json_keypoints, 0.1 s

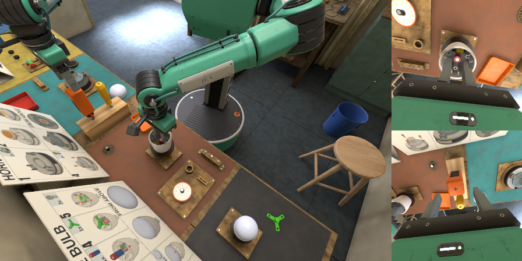R 717 -256 256, 0 1 -100, -25 -97 -1, 70. L 697 47 129, 0 0 -100, -25 -97 0, 22. Base. Camera 958 278 657, -52 -21 -83, -43 90 3
{"right": {"points": [717.3, -257.0, 376.4, 728.0, -212.6, 256.6, 705.8, -299.8, 256.1]}, "left": {"points": [696.9, 46.5, 249.4, 692.2, 26.5, 129.4, 702.4, 66.7, 129.4]}, "base": [0.0, 0.0, 0.000]}

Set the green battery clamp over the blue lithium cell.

{"right": {"points": [717.1, -257.4, 376.6, 727.8, -213.0, 256.9, 705.6, -300.3, 256.4]}, "left": {"points": [698.5, 60.5, 281.3, 693.4, 40.7, 161.3, 704.0, 80.9, 161.4]}, "base": [0.1, -0.1, 0.000]}
